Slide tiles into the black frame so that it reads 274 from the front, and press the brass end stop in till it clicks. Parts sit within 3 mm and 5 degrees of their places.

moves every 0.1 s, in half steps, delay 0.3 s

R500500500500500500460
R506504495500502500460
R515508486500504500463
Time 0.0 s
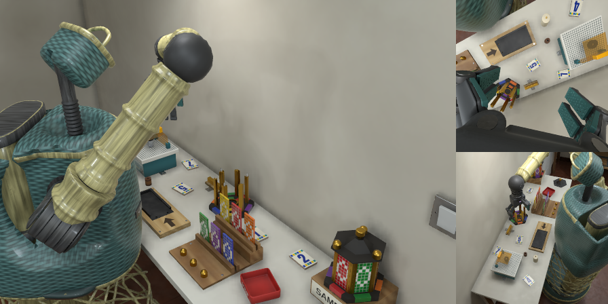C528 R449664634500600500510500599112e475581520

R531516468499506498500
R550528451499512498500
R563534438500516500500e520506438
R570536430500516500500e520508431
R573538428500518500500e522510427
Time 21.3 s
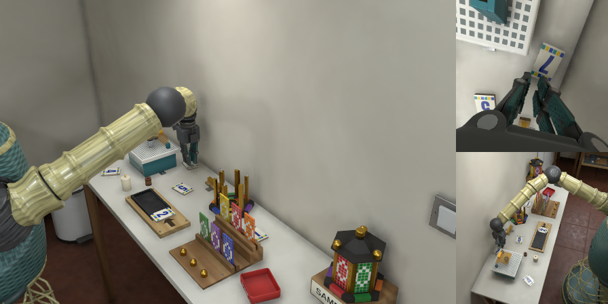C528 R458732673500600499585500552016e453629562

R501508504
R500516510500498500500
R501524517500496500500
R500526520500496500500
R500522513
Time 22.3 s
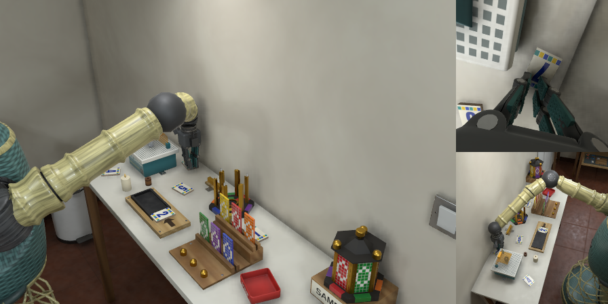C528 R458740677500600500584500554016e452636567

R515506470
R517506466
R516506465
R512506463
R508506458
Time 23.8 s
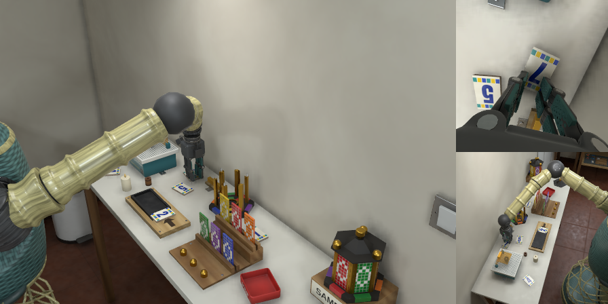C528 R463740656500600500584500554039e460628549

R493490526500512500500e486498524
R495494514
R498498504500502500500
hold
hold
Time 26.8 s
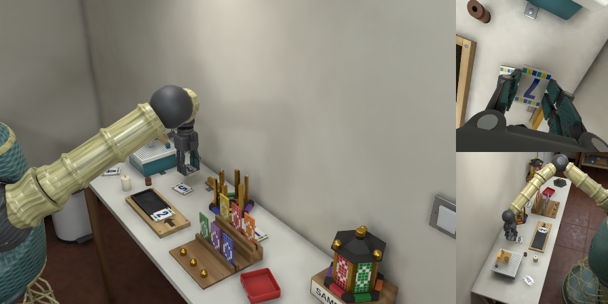C528 R457729646500600500572500569049e460619538

R494500437498466501500
R492500438500466500500
R492500438500464500500
R494500437498464501500
R494500437497464500500
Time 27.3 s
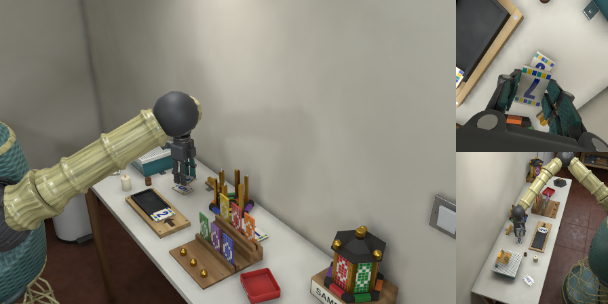C528 R455729630500600500548500588049e464619525

R492500438497464500500
R491498436498464501500
R492498435500464500500
R494500437500466500500
R493500439498466501500
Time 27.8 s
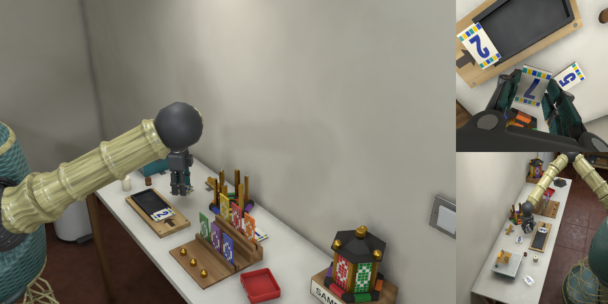C528 R453729611500600500512500599049e468620504

R492500438498464501500
R492498435497464500500
R492498435497464500500
R492500438500464500500
R493502439500466500500
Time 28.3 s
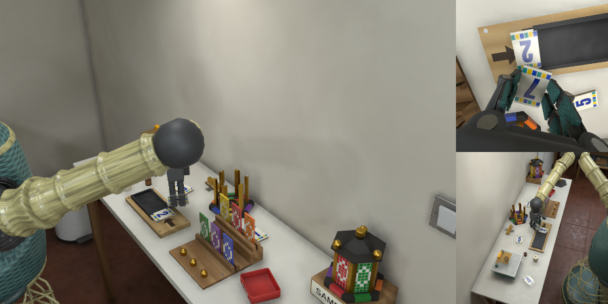C528 R451729595500600500481500598049e469621489

R494508441498468501500
R494518447498470501500
R493522462500478500500
R497520477499486498500
R498512491
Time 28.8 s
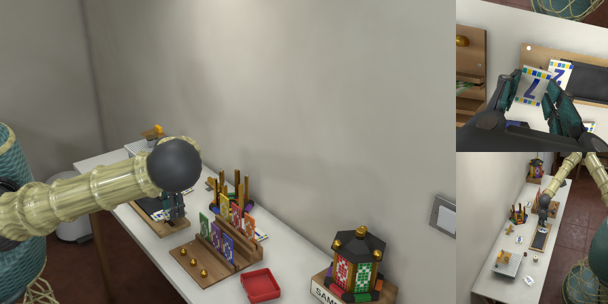C528 R449730578500600500450500587049e468625471

hold
R498500501
hold
R500500500
R500510503
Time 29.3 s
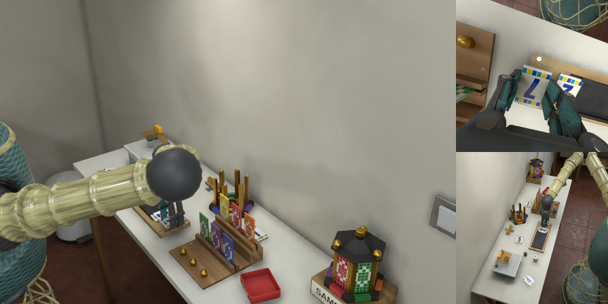C528 R449734574500600500443500582049e468628466

R498520504500502500500
R495520507
R491514512
R485508520
R479504529
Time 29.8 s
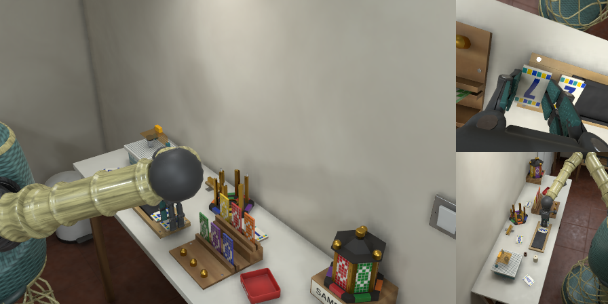C528 R448737574500600500443500582049e469629467

R472506539
R469506545
R471506541
R474506535
R476506531
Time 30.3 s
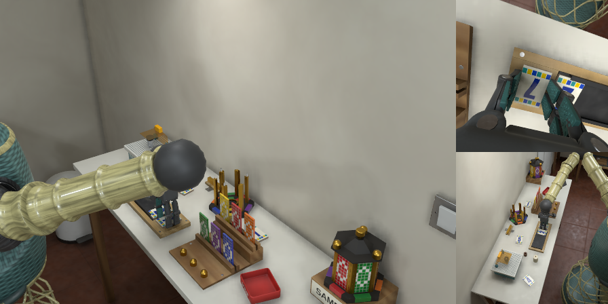C528 R443738581500600500443500582049e470628476

R476506534
R472506539
R469506545
R472506542
R479506532
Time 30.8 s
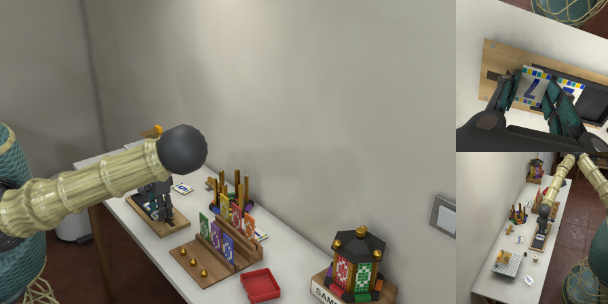C528 R436738592500600499443501582049e471625492

R490506516
hold
hold
R500500500500500500500
hold
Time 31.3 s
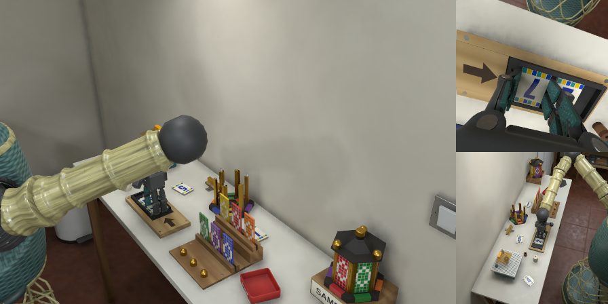C528 R431738599500600500443500582049e470624500

hold
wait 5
R500500500500500500510
R500500500500500500509
hold
hold
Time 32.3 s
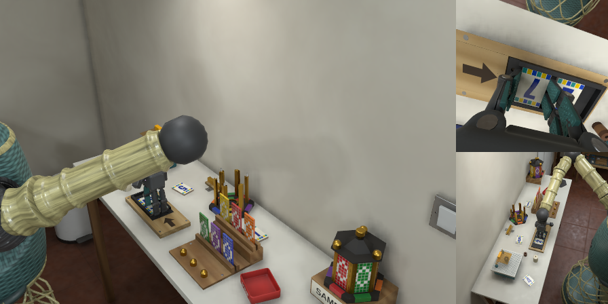C528 R431738599500600500443500582049e470624500

hold
R498492501
R497482502
R493462511500502500500
R484436522500504500512
R470426539499508498500
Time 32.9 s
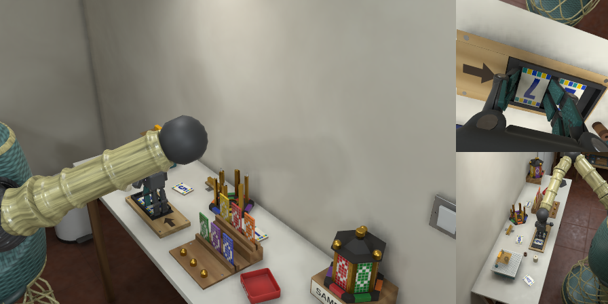C528 R431737599500600500443500582058e470624500

R456430554499512498500
R448450566500512500500
R447474569500512500500
R447492569500514500500
R446500570501514502500
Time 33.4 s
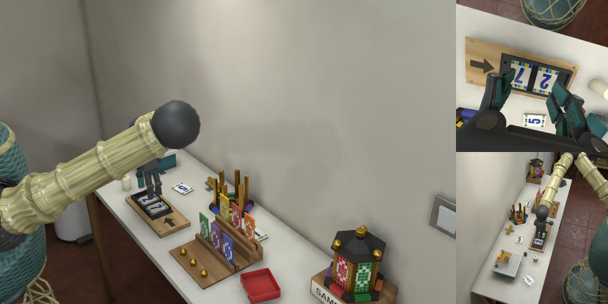C528 R425722607500600500448500586070e466615505

R446500570501514502500
R446500570500514500500
R444500572500514500500
R445500569503512500500
R446502567503512500500e463494572
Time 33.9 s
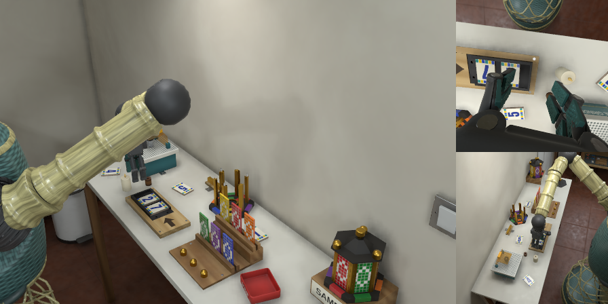C528 R410718626500600500460500592070e459611528

R446500570501514502500
R444500572500514500500
R447502569502512499500
R446514567503512500500
R445532569501514502500e452518578
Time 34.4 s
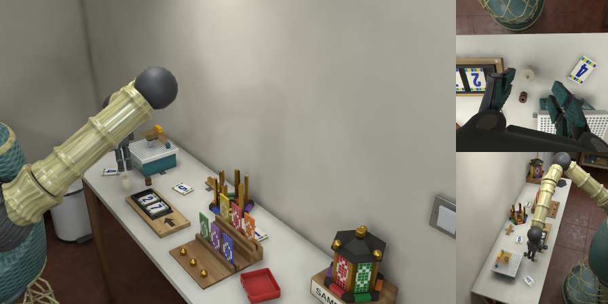C528 R395718645500600500472500596070e448610551

R449554568500514500500
R452570563502512499500
R463564547503508500500
R475546530503506500500
R488526514
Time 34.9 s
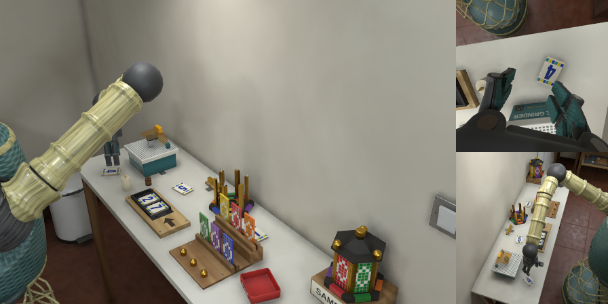C528 R381725665500600499485501599070e435614573

hold
hold
hold
R500500500
R498504501
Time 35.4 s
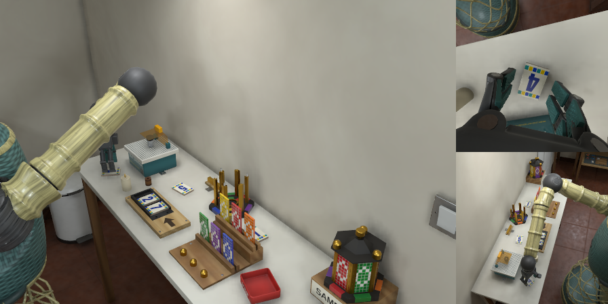C528 R375736672500600500490500599070e430621583

R501514502
R501524502
R501528502
R500526500
R500514500
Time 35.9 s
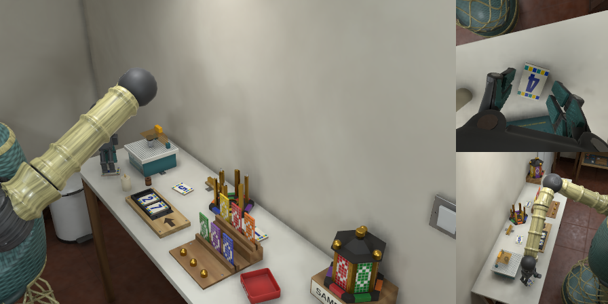C528 R375738673500600500489500599070e430623584

hold
R500500500500500500471
hold
hold
hold
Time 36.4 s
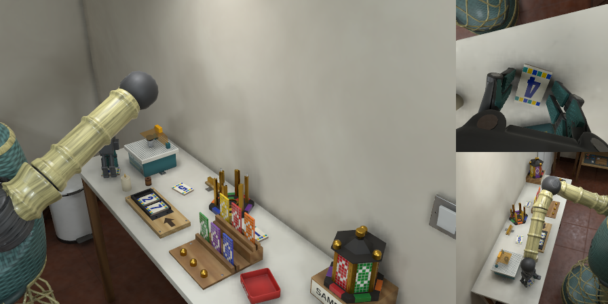C528 R375742673500600500489500599070e430625585

hold
R500492500
R500480500e496484495
R500456497e497472487
R502432496e502464476
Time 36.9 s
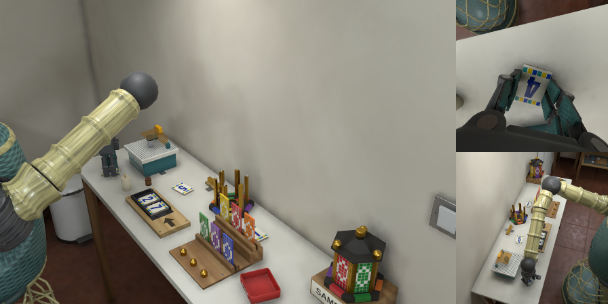C528 R375742673500600500489500599049e430625585

R512418483500498500500e512458460
R527414466500496500500e524454443
R541424448498492501500e537458428
R553446431498488501500
R559468423497486500500
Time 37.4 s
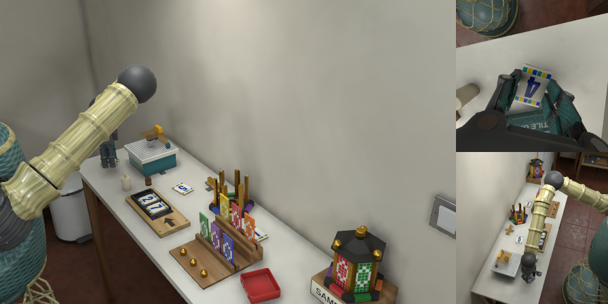C528 R376729671500600500489500599049e431617579

R561488419497488500500
R562500416500488500500
R563502418500486500500e548494415
R563500418497486500500
R561500419497488500500
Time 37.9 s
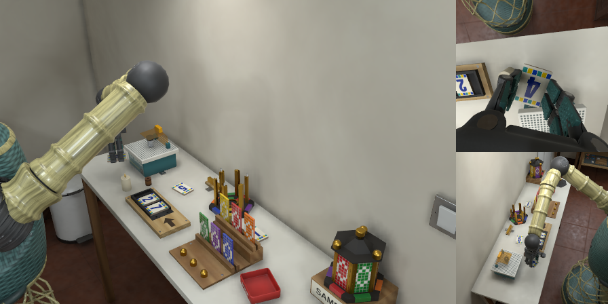C528 R390715653500600500479500598049e444609557

R561502419499486498500
R563500418500486500500
R563500418498488501500
R561500419497488500500
R561500422499486498500
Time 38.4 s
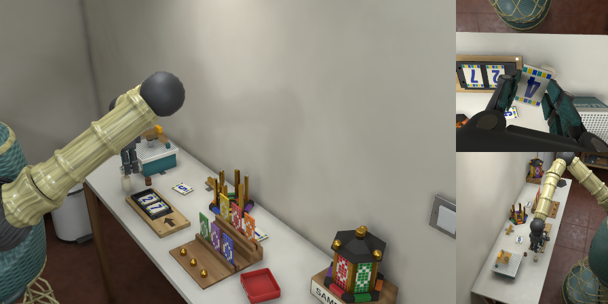C528 R407716630500600501466499594049e456609532

R560500420499486498500
R561502419497488500500
R562502421497488500500
R558514422499488498500
R558530424500488500500
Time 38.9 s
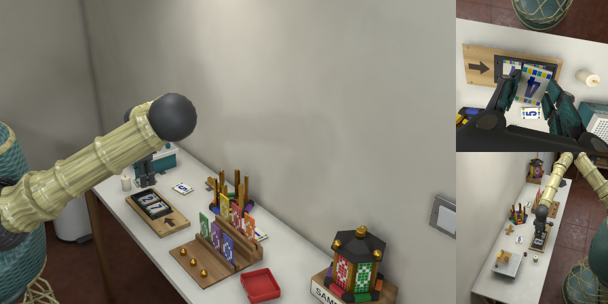C528 R424716608500600501454499589049e465613504

R549552436500490500500
R537570453499492498500
R520566474
R507546489499498498500
R500524497
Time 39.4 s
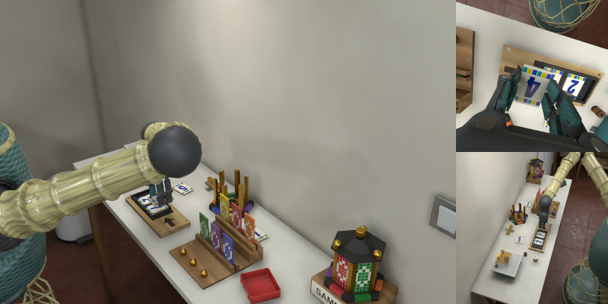C528 R440723587499600501445499583049e468623478

hold
hold
hold
hold
hold
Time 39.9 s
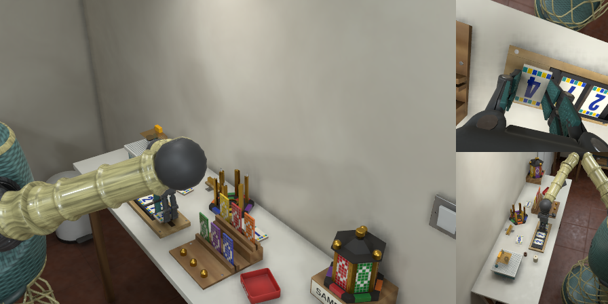C528 R442734583500600500443500582049e471628477

R500498503
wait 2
R498502501
R497512502
R497522502
R497524505
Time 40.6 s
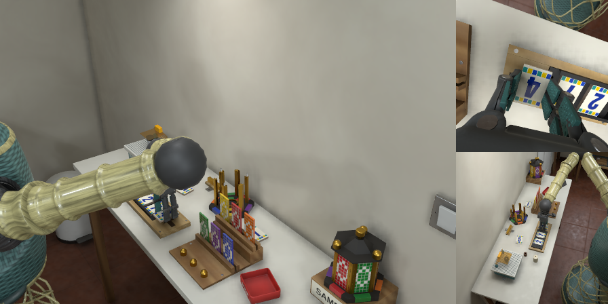C528 R442734583500600500443500582049e471628477

R495518509
R488510517
R483510524
R479510529
R477510533
